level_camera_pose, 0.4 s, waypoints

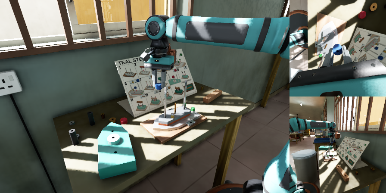R 49 260 636, -1 100 -1, -89 0 47, 27. Camera 448, -2 44 90, 100 5 0
R512565409499600499411500547027

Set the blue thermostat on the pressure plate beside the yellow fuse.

R530576406500600501407499536022
